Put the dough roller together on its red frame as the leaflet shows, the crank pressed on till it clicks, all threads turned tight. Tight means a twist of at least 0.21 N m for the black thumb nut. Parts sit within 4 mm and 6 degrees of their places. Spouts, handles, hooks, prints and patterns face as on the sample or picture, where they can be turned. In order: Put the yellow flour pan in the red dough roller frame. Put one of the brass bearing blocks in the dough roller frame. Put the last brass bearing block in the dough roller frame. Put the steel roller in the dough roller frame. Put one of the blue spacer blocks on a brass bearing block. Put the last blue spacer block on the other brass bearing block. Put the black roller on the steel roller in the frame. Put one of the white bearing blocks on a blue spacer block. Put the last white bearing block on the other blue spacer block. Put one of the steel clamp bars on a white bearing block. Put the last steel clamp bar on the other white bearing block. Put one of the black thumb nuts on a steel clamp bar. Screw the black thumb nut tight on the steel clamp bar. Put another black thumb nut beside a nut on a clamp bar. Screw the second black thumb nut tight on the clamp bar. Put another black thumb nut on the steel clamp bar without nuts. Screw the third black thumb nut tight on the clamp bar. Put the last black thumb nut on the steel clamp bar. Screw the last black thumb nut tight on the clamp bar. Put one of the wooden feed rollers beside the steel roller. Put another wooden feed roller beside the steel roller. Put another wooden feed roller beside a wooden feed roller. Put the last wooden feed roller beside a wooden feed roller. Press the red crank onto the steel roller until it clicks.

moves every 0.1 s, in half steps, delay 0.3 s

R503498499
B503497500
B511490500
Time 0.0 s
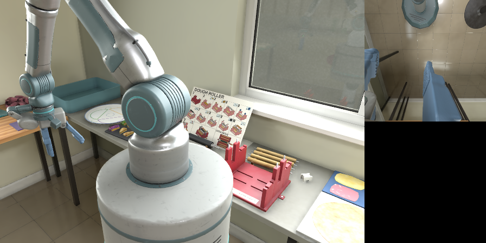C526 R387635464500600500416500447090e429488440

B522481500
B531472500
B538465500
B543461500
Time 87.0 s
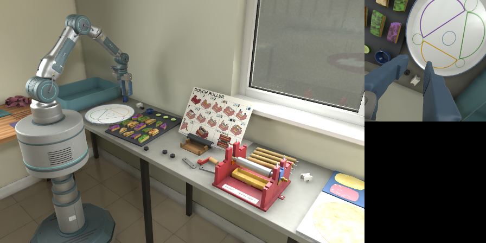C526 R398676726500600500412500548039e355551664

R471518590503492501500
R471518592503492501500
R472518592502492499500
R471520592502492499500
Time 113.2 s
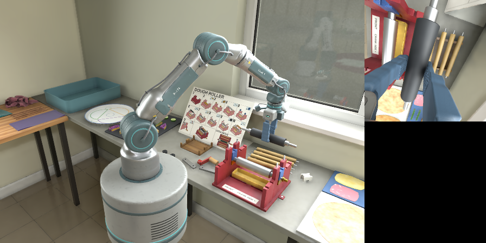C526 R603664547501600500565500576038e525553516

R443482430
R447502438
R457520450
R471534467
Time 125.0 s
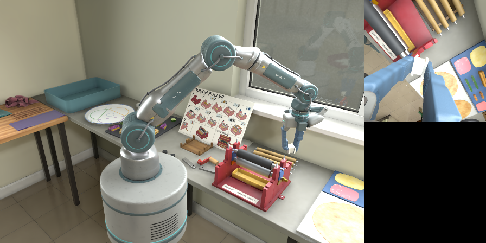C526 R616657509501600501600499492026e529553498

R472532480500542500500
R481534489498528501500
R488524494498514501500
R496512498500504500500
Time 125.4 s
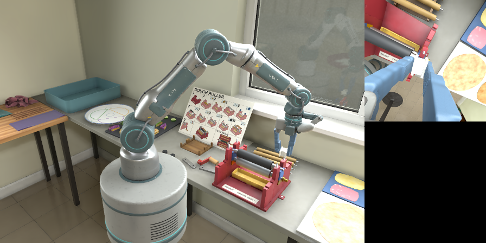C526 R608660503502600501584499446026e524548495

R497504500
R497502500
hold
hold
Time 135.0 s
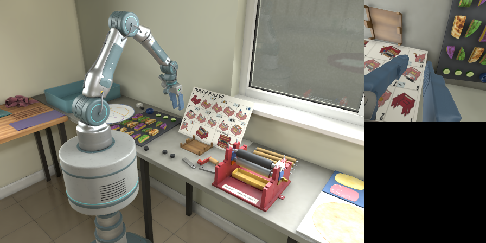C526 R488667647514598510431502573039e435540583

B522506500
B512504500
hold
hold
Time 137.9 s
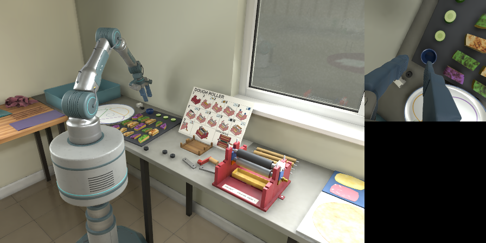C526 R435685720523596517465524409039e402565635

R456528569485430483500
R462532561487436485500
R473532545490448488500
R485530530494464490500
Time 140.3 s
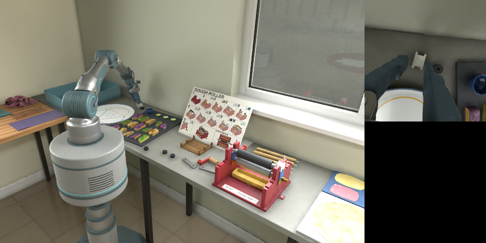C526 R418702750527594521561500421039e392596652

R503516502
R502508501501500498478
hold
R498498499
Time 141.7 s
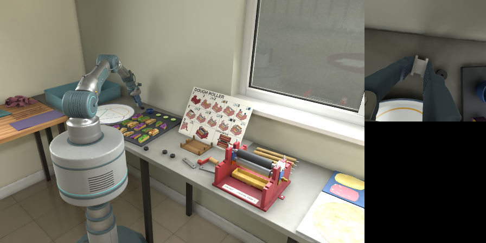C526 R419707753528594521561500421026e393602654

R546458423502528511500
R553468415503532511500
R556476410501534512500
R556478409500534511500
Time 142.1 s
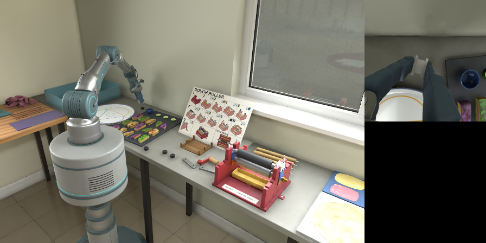C526 R425697744525595519551504414026e397587649

R557480410500534511500
R556480410501534511500
R556478410500534510500
R555478410498534510500
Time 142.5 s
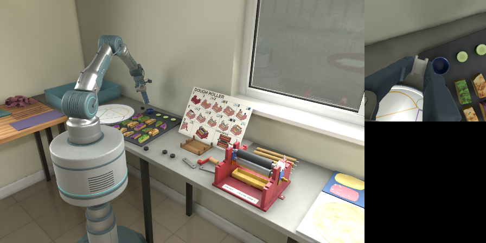C526 R437691725521596516528509404026e405573640

R555480409499536510500
R555480410500536510500
R557478410498534508500
R557478410497534508500
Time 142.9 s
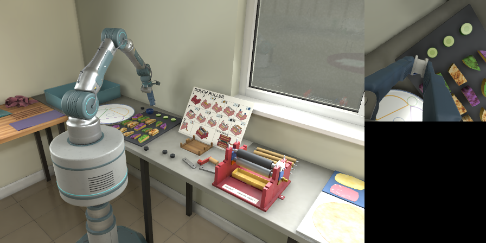C526 R448688708517598512505511401026e412563630

R556480411497534509500
R555480411498534507500
R554480410496534508500
R555478410496536506500
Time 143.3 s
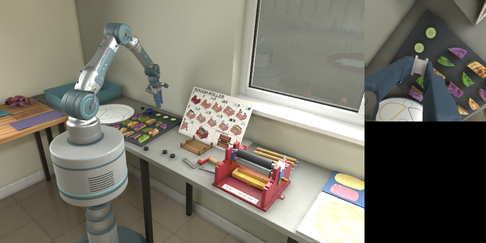C526 R462684687512599507475510404026e420556620

R558480411496536506500
R554480412497534506500
R547482422496530505500
R540484434495526504500
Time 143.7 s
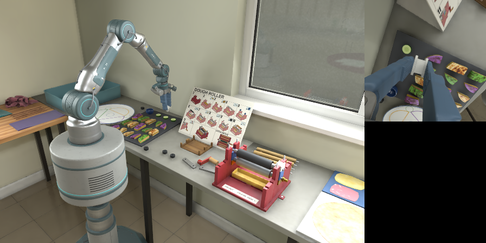C526 R473680670508600504453507412026e426551610

R529488454496518501500
R518492469497510500500
R507494484
hold
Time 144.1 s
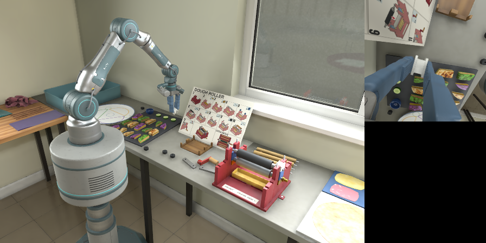C526 R486676651503600500431502428026e431549601

R499498499500500500500
hold
hold
hold
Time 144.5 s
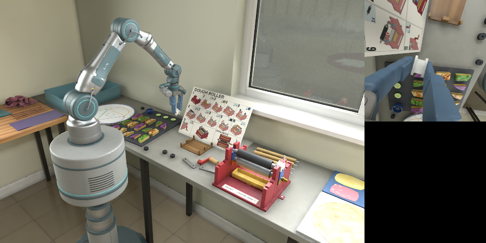C526 R488676647503600498428501431026e432549600

hold
R499498499
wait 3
R505496489500504500500
R514492477499510501500
R526488458499516501500
R536486441497522503500
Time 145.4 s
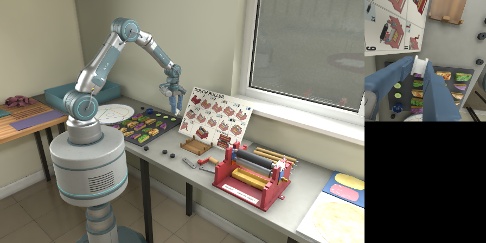C526 R488676647503600498427501431026e432549600

R545484423496528505500
R552480414495532504500
R557478410493536503500
R556478410492536502500
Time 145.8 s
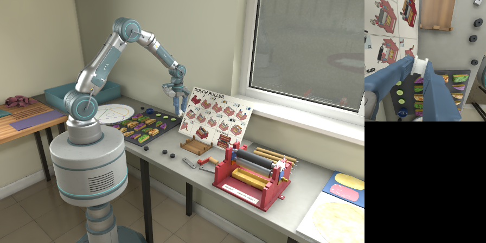C526 R495674637500600496419498442026e435548596

R555480411492534503500
R556480412490534503500
R555480411491534501500
R556480413492534500500
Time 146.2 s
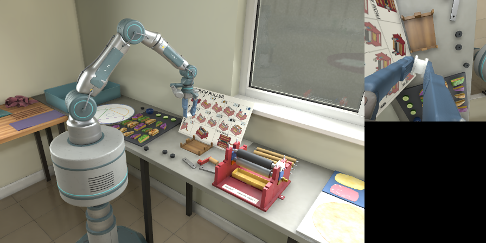C526 R507670618496600492406494466026e441549588

R556480412490534500500
R555480413490536501500
R555480412490534500500
R555480412488534500500
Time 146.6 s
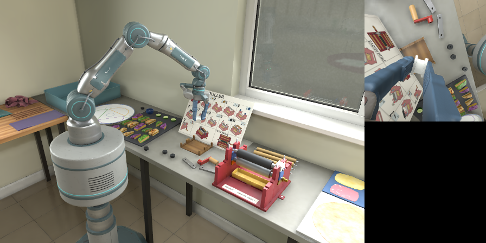C526 R520666599492599488401491492026e448551580

R553478412488534499500
R554480414489534498500
R553480413489534498500
R553480413487532498500
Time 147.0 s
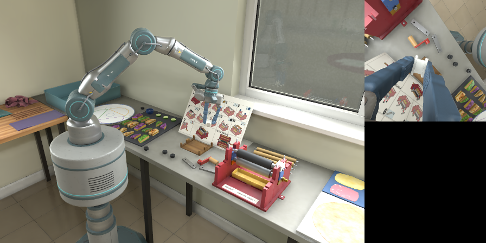C526 R532662580487598484402490519026e456557572

R554482413487532499500
R552486417488532497500
R548502425487530498500
R539516434489524497500
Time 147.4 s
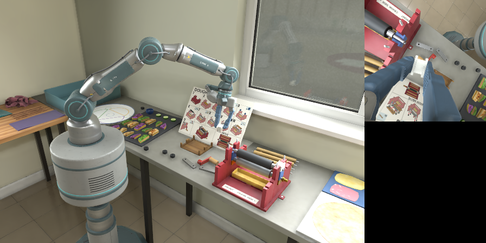C526 R545658560483596480410493544026e464566565

R528528453492518499500
R517530472493512498500
R506524488
R499512496
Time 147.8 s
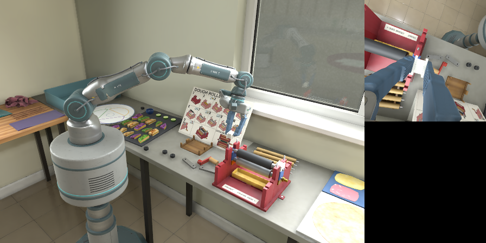C526 R555660544479595477422498562026e474581558

R497504500
R496502501
hold
hold
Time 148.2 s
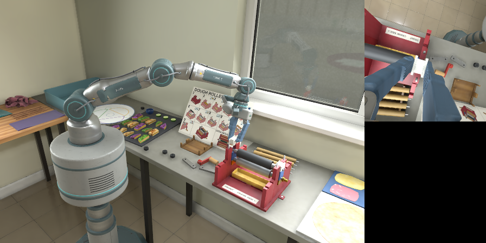C526 R557665542479594475424500565026e477587556

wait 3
R494498502
hold
hold
R496496501
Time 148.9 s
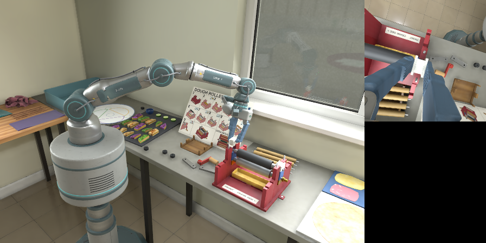C526 R557665542479595475424500565026e477587556

hold
hold
R497498503498500501500
R497500503495500504500
R497506503
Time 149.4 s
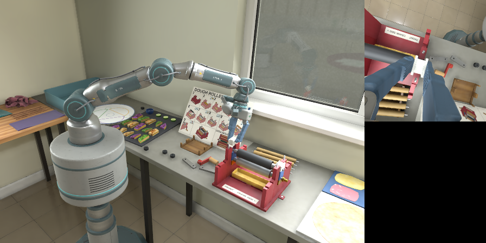C526 R557665542479594475424500565026e477587556

R496510501
R494512500
R497512500
hold
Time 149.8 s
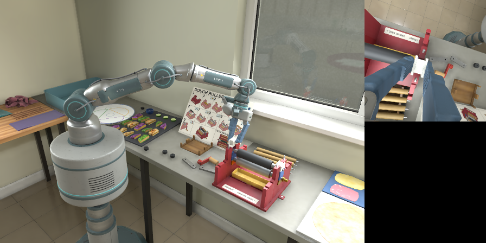C526 R557666542477594473424500565026e478590557

R496500501
hold
hold
R497504500
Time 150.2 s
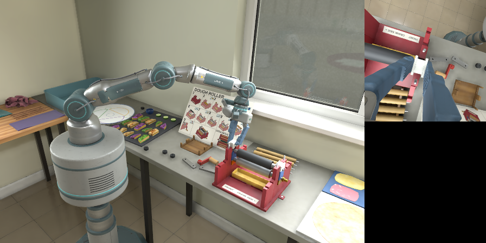C526 R557669542477594473424500565026e478591557

R497512500503500500500
R497516503
R497516503503500500500
R496512501502500499500
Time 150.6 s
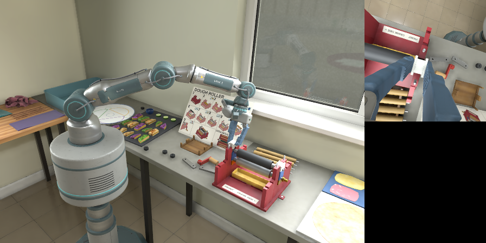C526 R557670542477594474424499565026e478590557

R497508500502500499510
R496502501502500499506
R494500502
hold
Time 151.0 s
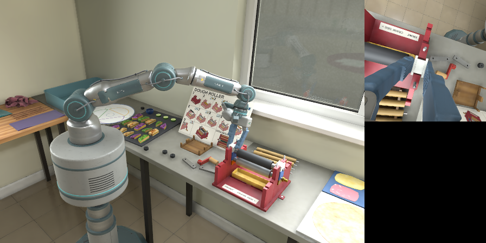C526 R557674542477594475424498565026e479592557

hold
hold
hold
R498494501
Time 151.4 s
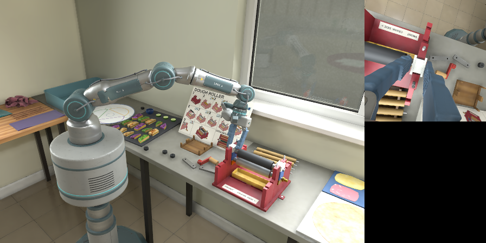C526 R557674543477594476424499565032e478591557

R500484503
R497464505500504500500
R491446508500508497500
R482442510499516490500
R470452514499528487500
R457476519500542483500
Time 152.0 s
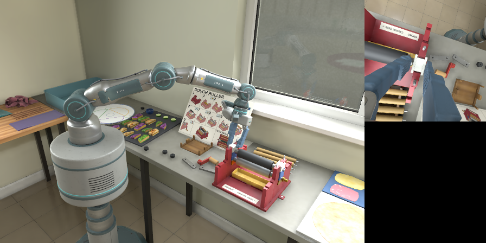C526 R557671543477594476425498566033e478591557

R450504522500552479500
R445526523502558477500
R442538526504560477500
R441544523505562480500
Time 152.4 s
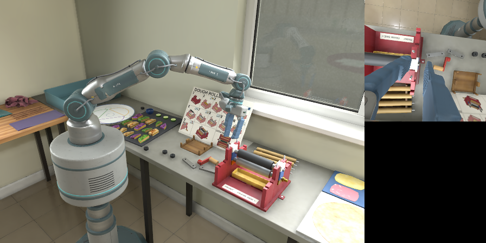C526 R552662546481596480440505580033e471576557

R441546525506562481500
R442548525508562481500
R442548526509562483500
R443546526511562483500
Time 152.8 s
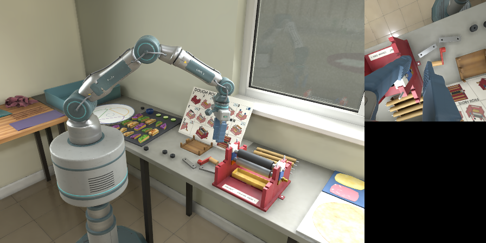C526 R540670551490599489482510598033e461561557

R444546526512562486500
R443548526513562488500
R443550525515562489500
R448554523515556491500
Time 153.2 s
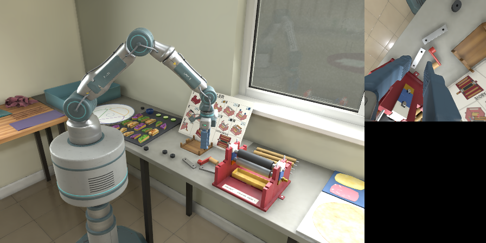C526 R528681557501600498530502595033e455554557

R455556521515548493500
R468552516511536494500
R478542511508524496500
R488526506506512499500
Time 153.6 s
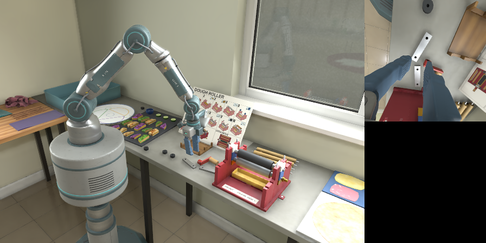C526 R516693562510599506569489572033e453552557

R495512504503504499500
R496506502
R497502501
hold
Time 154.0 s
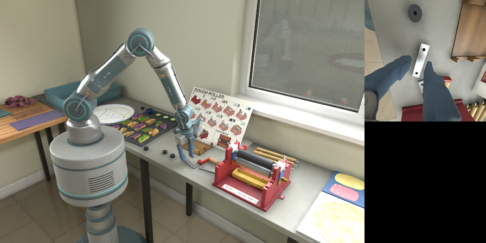C526 R512702564514598510581483555033e456555557

hold
hold
hold
hold
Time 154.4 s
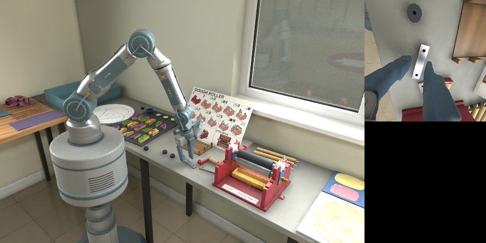C526 R511704565514598510581482555033e457556557

R499498502
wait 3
R500502500
R501508498
R501514498
R503520499498502499500
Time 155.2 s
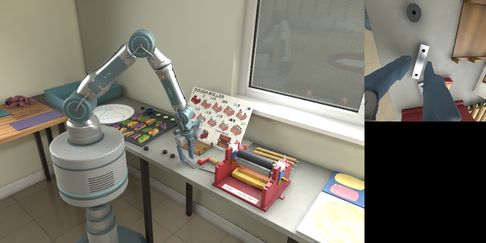C526 R512704565514598510581482555033e457556557

R503522499
R502520501
R500514500
R499508502500500500477
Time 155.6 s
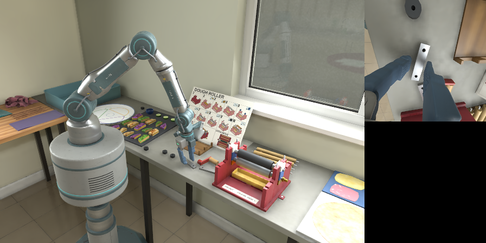C526 R513707564514598510582483555033e459559557

R497504501
hold
R497504501
hold
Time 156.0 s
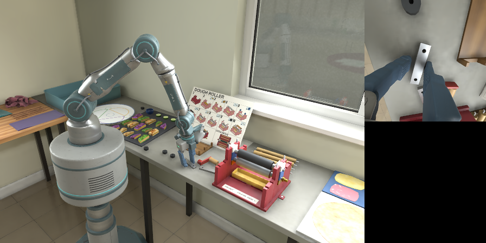C526 R513710564514599509582483555032e461561557

hold
hold
hold
R497492501
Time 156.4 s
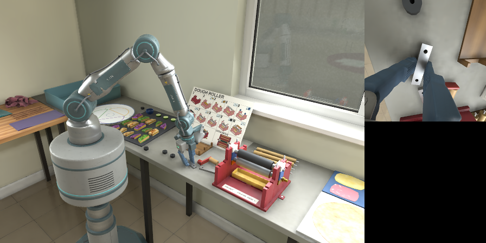C526 R513711564514599509582483555021e462562557

R499480502
R501454498500498500500
R502432497500492500500
R509412494497484501500
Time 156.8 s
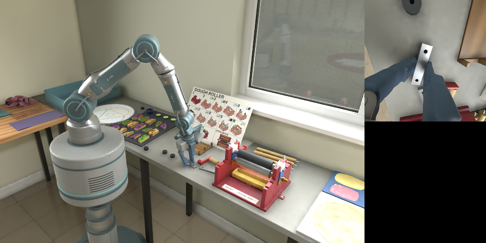C526 R513710564514599509582483555020e461561557

R518400490497476501500
R531398483496462502500
R540404478495450504500
R550416475494438503500
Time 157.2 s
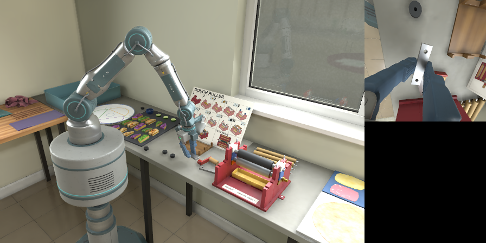C526 R514698564514599510578483560020e454553556

R556426473496432501500
R559438470497428502500
R559450471497426504500
R560458472499426503500
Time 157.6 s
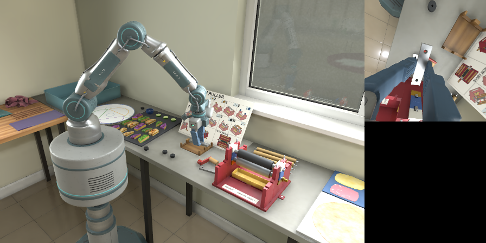C526 R525675558507599510546487588020e448548554

R560462470502426502500
R559464471504426502500
R560468471504426500500
R557476471506430502500
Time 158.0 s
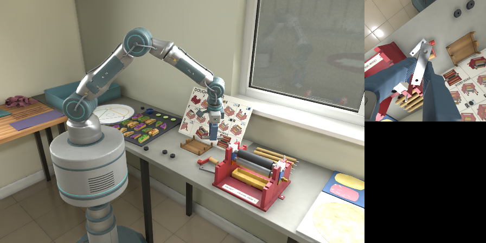C526 R539665552499599511493489599020e454554551

R552486474506434500500
R541498480504448500500
R528506486503464500500
R514508493503480500500
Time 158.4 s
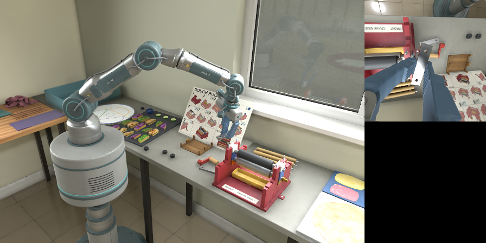C526 R552660545490599512443485580020e465567547

R503506497501492499500
R499504499
hold
hold
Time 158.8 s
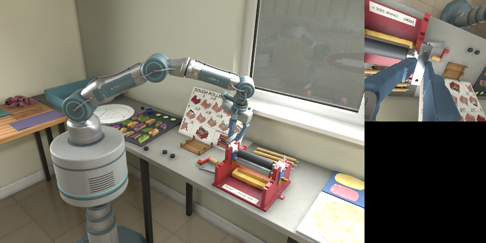C526 R558662543487598512425482564020e472579545

hold
R497498500
R497500500
R497504500
R497508500
